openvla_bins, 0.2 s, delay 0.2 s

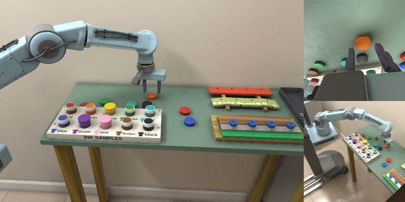R -23 -48 953, 0 82 57, 99 8 -12, 45. Base. Camera 535, 0 -83 -56

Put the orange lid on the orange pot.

128 136 134 128 128 128 161 128 128 128
